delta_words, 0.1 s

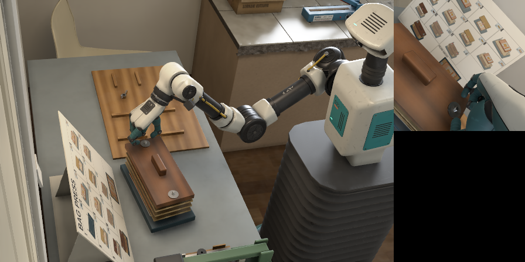R -27 1124 1181, 1 100 0, -78 1 -63, 25, tips 16 19 107, 17 75 108, 6 44 74, -10 40 66, -22 39 59. Base. Camera 1251, 8 67 74, 99 -12 0

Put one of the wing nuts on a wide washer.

R up 28 tipaway 0 open 1t500500500i500500500m500500499r500500500l500500500 B500500500
